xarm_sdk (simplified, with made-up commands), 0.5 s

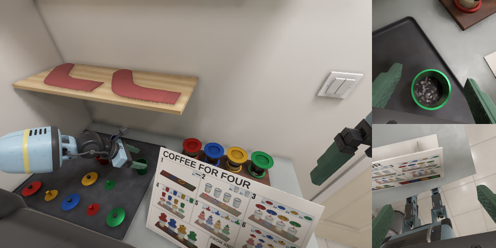R 300 -198 414, 0 0 -100, -14 -99 0, 110. L 472 316 94, 46 -44 -77, -70 -71 -1, 83. Base. Head 15 40. Camera 137 22 618, 74 20 -64, 26 -97 0
right.set_servo_cartesian([299.6, -197.6, 413.7, 179.9, -0.1, -8.1])
right.set_gripper_position(850)
left.set_servo_cartesian([471.7, 316.0, 93.7, -179.3, -39.7, -45.2])
left.set_gripper_position(641)
base.move(0.0, 0.0, 0.0)
head.move(15.0, 40.0)

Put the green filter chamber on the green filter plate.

right.set_servo_cartesian([299.6, -197.6, 413.8, 179.9, -0.1, -8.1])
left.set_servo_cartesian([469.8, 314.3, 58.0, -179.3, -39.6, -45.3])
head.move(14.8, 40.0)
